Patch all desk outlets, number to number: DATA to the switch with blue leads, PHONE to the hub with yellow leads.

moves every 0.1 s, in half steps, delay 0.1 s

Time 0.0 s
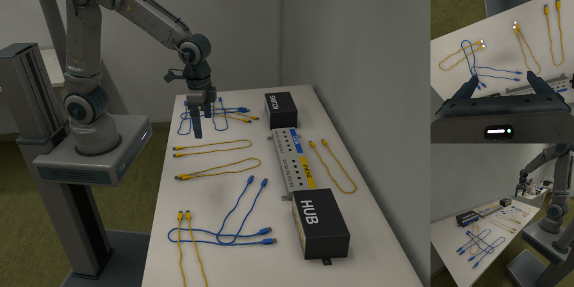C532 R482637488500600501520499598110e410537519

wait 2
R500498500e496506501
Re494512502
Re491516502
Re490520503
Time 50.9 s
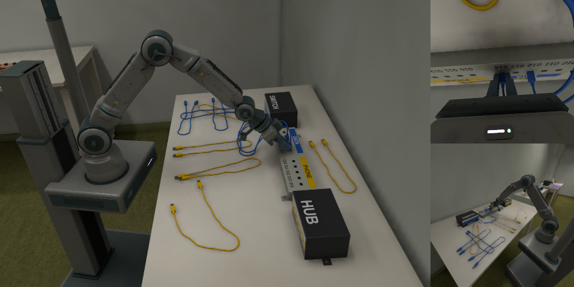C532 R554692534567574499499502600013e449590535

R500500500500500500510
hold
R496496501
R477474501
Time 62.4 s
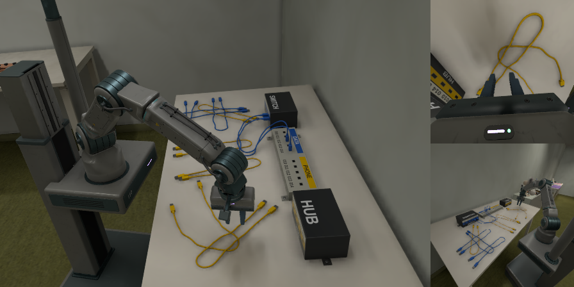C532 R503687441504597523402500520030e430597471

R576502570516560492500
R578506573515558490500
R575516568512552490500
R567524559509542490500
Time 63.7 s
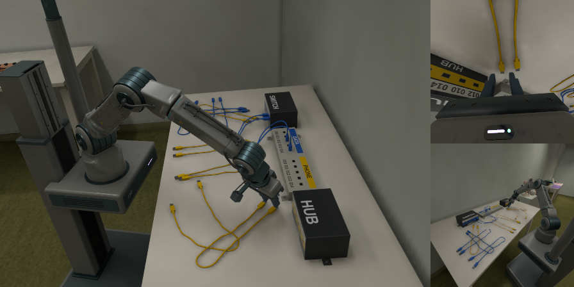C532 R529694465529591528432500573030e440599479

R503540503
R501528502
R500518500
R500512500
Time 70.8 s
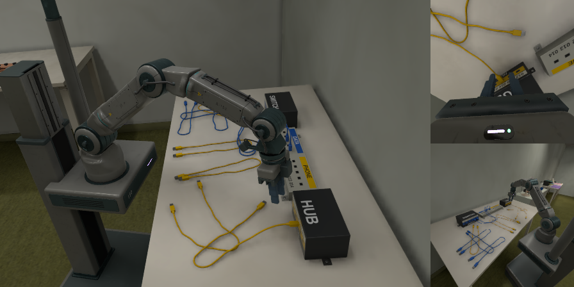C532 R532677450508600496556498583030e453600498

R486504524524558522500
R488504523525558518500
R488506523527556514500
R489508525529556513500
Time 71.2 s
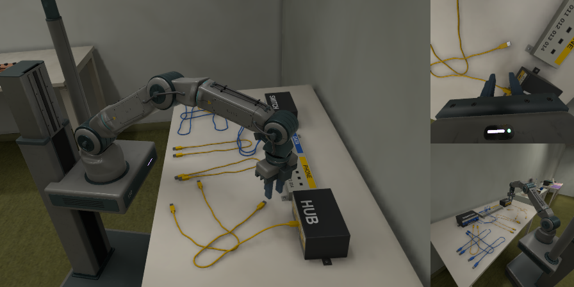C532 R529678455493599513586499552030e458609494

R488508523529558510500
R489510525531556506500
R488512523531556503500
R489516522530556499500
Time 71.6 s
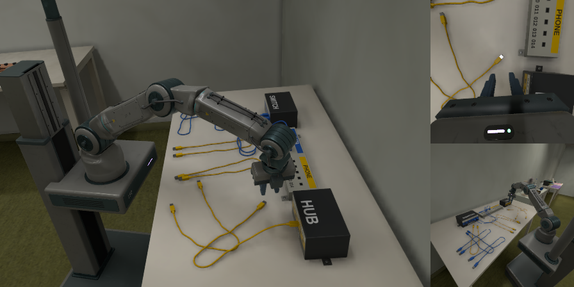C532 R526680461497593537599499511030e457611489

R489518522530558496500
R489520522530558493500
R491522520529556489500
R490526519527556485500
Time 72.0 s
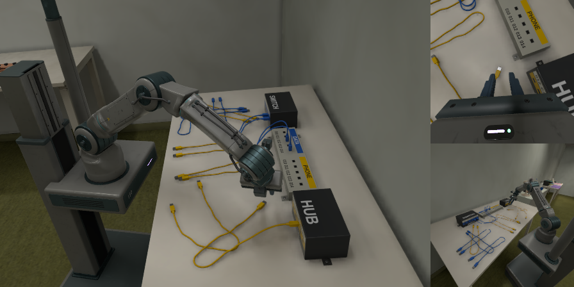C532 R524683465519582554595500468030e450604487

R488530520526554484500
R490534519518540487500
R491536518509520492500
R495524512503506497500
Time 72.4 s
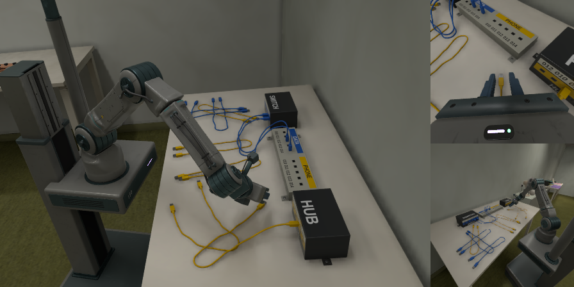C532 R522690469547568556576500435030e442596485

R497508505
R498500501500500500500
hold
hold
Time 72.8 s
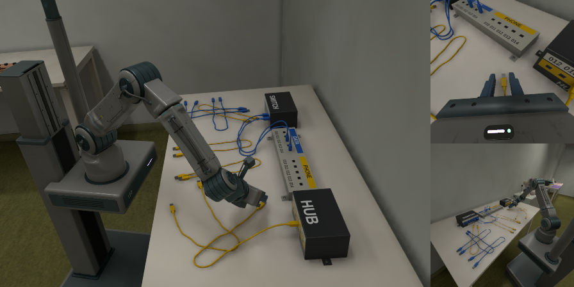C532 R521693471550567555574500433030e442596485

R503522497
R503540497
R503542497
R500528500500498500500
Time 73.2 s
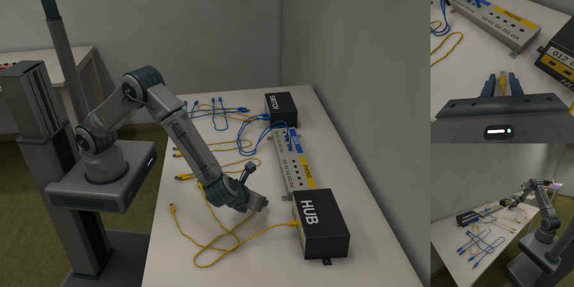C532 R522698471550567555574500433030e444599483

R498518501
R500512500
hold
R500502500500500500470
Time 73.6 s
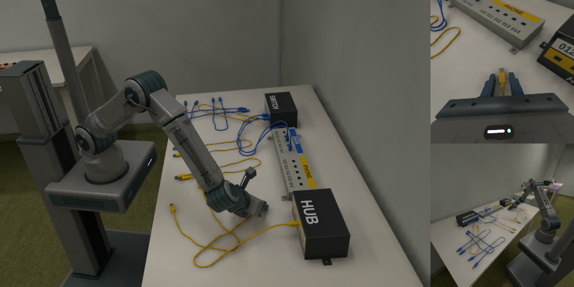C532 R522702471549567556575500434030e445602482

hold
hold
hold
R501496502498500501500
R504472502497496503500
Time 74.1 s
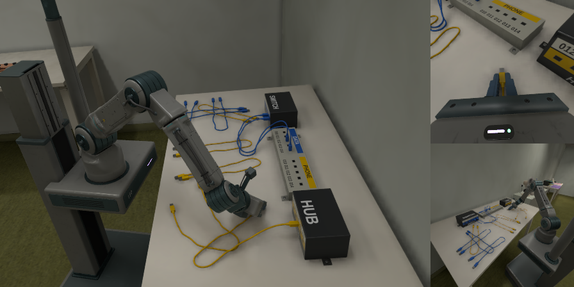C532 R522702471549567556575500434013e445602481

R508446501492486506500
R514440498483470511500
R517452499474456516500
R521462501468450518500
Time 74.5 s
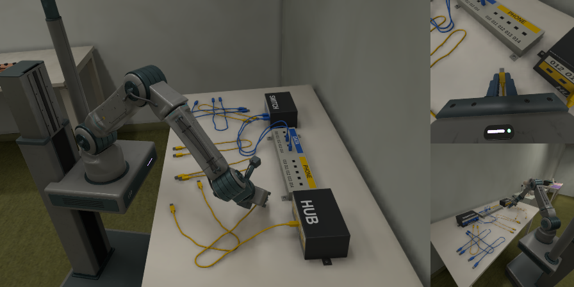C532 R524693471540573556582499443013e446599486

R523464502467448517500
R524466504466448512500
R525470505465448508500
R528472508464446504500
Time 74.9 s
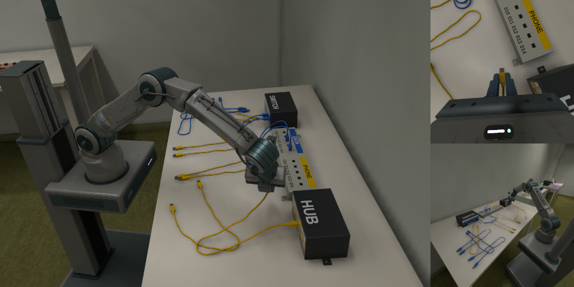C532 R528685471510588546598500478013e454604493

R527474511463446499500
R527476511465448495500
R526476512465448492500e512492552
R526480512465448490500e503480557
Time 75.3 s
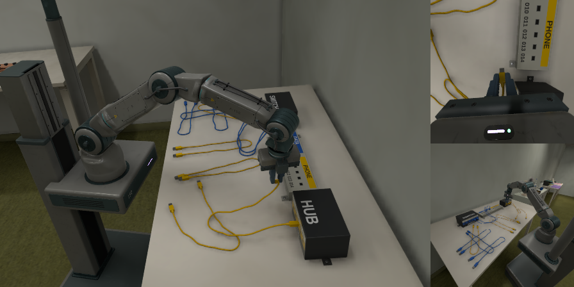C532 R534680473497598522598499518013e459606501

R526482515466448487500
R524484514469448484500
R524486514471448480500
R523488515472448476500
